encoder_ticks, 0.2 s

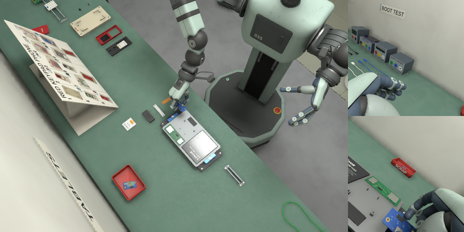R joints 134 27 41 127 41 32 12, 511 -122 899, 22 24 -95, 97 -17 18, 13, tips 15 22 91, 15 56 92, 6 38 52, -9 36 47. L joints 159 62 82 143 82 -1 66, 417 193 1158, 59 -64 -48, -69 -72 11, 81, tips 13 10 103, 18 -89 104, 3 -89 105, -11 -90 102. Torso joints 643. Base. Camera 883 171 1911, -30 -26 -92, -62 78 -2
3573,2358,2512,3491,2516,2415,2184,13,15,22,91,15,56,92,6,38,52,-9,36,47,3860,2752,2983,3679,2976,2042,2796,81,13,10,103,18,-89,104,3,-89,105,-11,-90,102,643,0,0,2048

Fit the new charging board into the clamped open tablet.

3548,2242,2567,3386,2557,2261,2247,0,15,25,89,16,50,89,6,38,52,-9,36,47,3860,2751,2983,3678,2975,2042,2796,81,13,10,103,18,-89,104,3,-89,105,-11,-90,102,643,0,0,2048
